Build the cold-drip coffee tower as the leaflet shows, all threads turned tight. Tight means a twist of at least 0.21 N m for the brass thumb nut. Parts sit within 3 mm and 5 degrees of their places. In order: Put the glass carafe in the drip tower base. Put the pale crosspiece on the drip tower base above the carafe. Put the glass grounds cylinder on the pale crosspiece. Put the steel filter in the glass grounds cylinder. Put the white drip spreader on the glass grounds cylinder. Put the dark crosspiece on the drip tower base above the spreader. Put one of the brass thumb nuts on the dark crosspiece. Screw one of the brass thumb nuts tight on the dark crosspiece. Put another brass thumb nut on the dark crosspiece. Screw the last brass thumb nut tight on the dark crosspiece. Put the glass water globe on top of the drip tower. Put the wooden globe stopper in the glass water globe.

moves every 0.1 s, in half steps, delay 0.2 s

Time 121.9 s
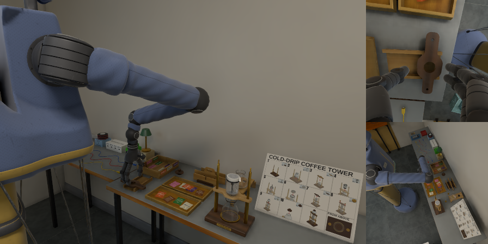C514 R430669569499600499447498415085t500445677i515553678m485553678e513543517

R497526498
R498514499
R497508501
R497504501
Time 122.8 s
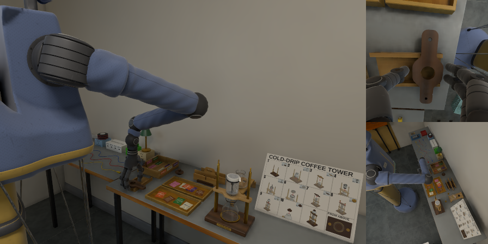C514 R430676568499600499446498416082t500447677i515552678m485551678e512548516

Rt500505500i500495500m500495500
Rt500505500i500495500m500495500
Rt500505500i500495500m500495500
Rt500501500i500495500m500500501
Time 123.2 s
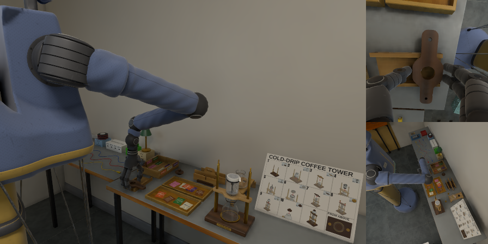C514 R430676568499600499446498416070t500453677i515546678m485545678e512548516

Ri500499500m500499500
Rt500508499i500495499m500494499
Rt500517497i500489498m500488498
Rt500522495i500485497m500484497
hold
Rt500521495i500483497m500483497
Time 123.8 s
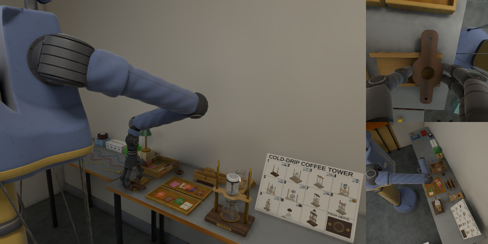C514 R430676568499600499446498416065t500456676i515543678m485544678e512548516

Rt500520496
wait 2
R498482499
R498462499e511474502
R506450495e518462498
R517446485501500498500
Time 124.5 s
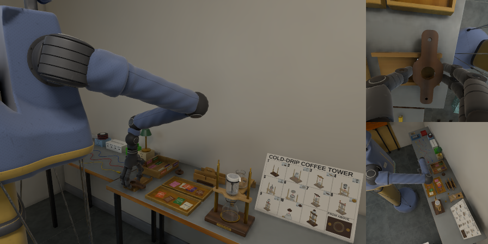C514 R430672568499600499446499416064t500456676i515543678m485544678e513545516

R539442468502500497500
R559442453503500495500
R569446445503500495500
R574448441503500495500
